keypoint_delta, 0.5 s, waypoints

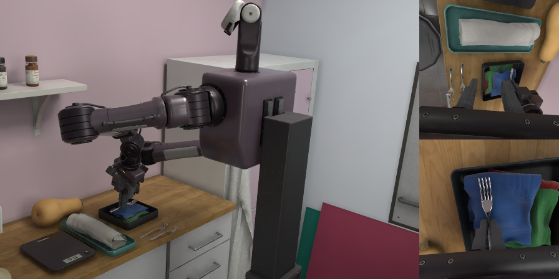R -304 778 1697, -14 98 11, 79 18 -59, 5. L -257 634 1501, -16 92 35, -74 -35 58, 40. Base. Camera 1708, 2 27 96, 100 -6 0

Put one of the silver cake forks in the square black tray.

R500508500503501497496500502 L500500500501500501501500500 B500500500
